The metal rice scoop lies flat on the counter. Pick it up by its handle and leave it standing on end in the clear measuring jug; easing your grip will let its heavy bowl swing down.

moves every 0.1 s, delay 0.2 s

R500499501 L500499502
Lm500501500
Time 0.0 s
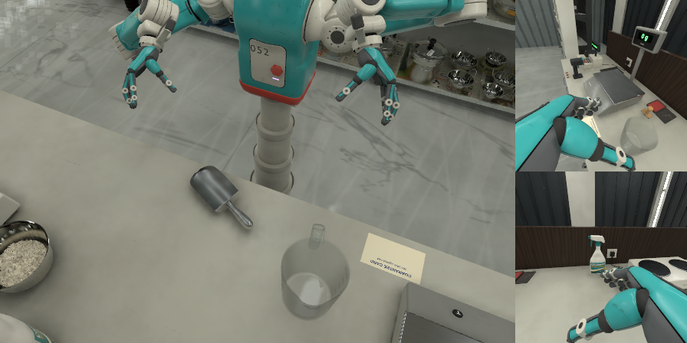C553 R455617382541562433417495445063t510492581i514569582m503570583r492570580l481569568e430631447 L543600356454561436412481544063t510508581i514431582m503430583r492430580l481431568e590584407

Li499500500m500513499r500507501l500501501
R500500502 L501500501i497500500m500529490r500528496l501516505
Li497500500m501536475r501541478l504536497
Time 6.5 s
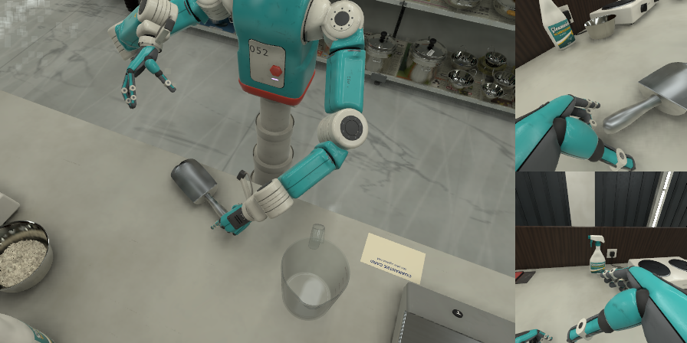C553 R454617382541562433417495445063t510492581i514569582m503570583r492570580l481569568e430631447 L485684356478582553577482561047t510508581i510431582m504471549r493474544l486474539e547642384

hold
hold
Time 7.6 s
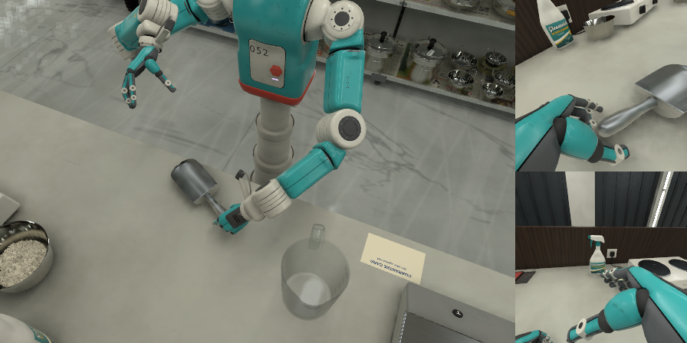C553 R454617382541562433417495445063t510492581i514569582m503570583r492570580l481569568e430631447 L484684358477581555578481560033t510498582i510439583m504471549r493474544l486474539e546642384

Lt500497500i500504500
Lt500496500i500504500
Lt500496500i500504500
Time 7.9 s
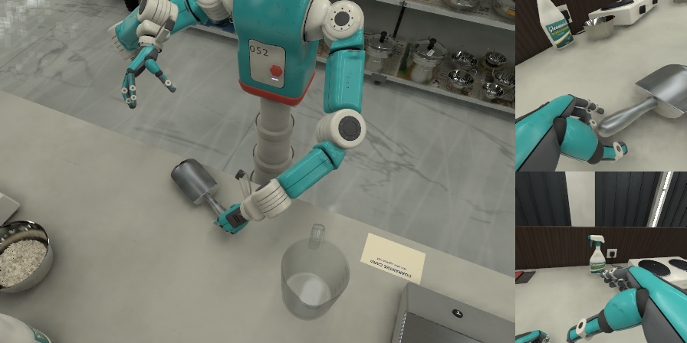C553 R454617382541562433417495445063t510492581i514569582m503570583r492570580l481569568e430631447 L484684358477581555578481560027t510495582i510444583m504471549r493474544l486474539e546642384

Lt500496500i500505500
Lt500496500i500505500
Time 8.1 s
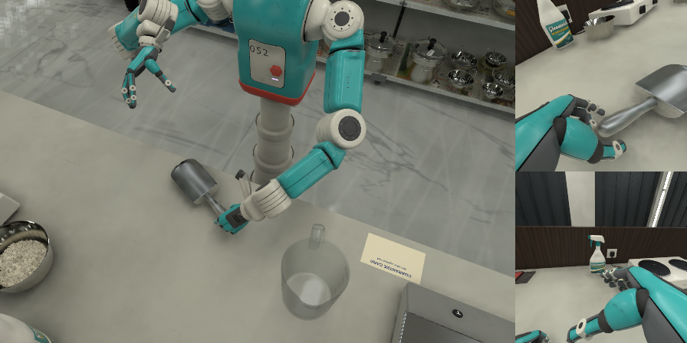C553 R454617382541562433417495445063t510492581i514569582m503570583r492570580l481569568e430631447 L484684358477581555578481560024t510493582i510446583m504471549r493474544l486474539e546642384

Lt500496500i500506500
Lt500496500i500506500
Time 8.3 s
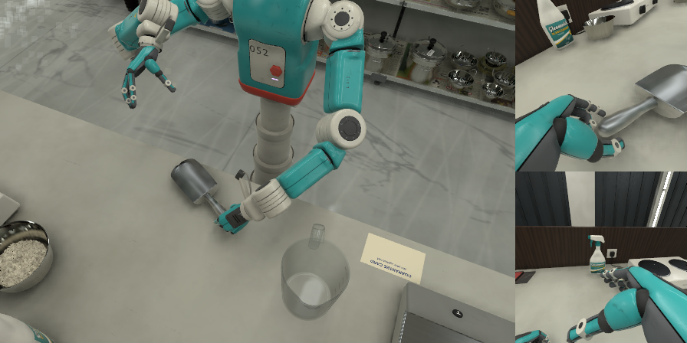C553 R454617382541562433417495445063t510492581i514569582m503570583r492570580l481569568e430631447 L484684358477581555578481560021t510491582i510448583m504471549r493474544l486474539e546642384

Lt500495500i500506500
Lt499495500i500506500
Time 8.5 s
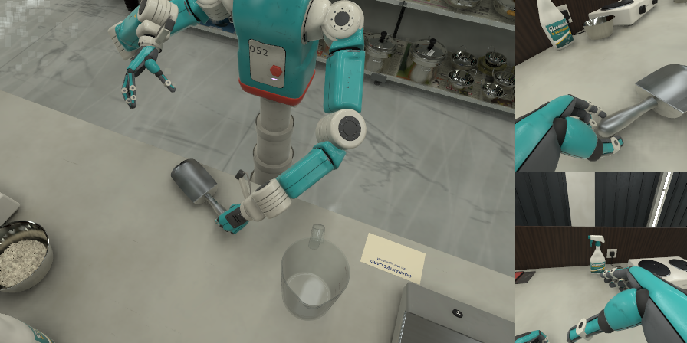C553 R454617382541562433417495445063t510492581i514569582m503570583r492570580l481569568e430631447 L484684358477581555578481560016t510488582i510452583m504472549r493474544l486474539e546642384

Lt499495500i500507500
Lt500495499i501507498
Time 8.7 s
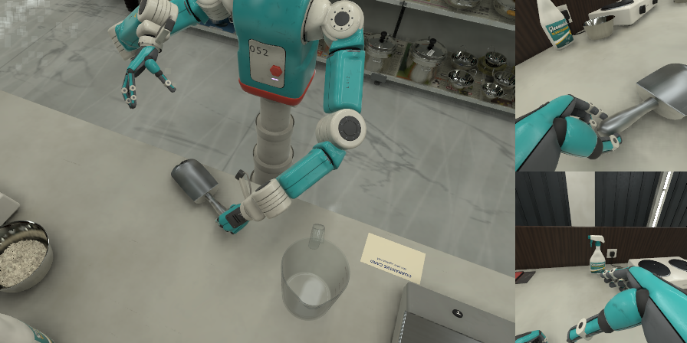C553 R454617382541562433417495445063t510492581i514569582m503570583r492570580l481569568e430631447 L484684358477581555578481560012t510486582i510455583m504472549r493474544l486474539e546642384

Lt501486495i502515494m500500498r500500498l501500499
L501498502t502477491i504521489l501500498
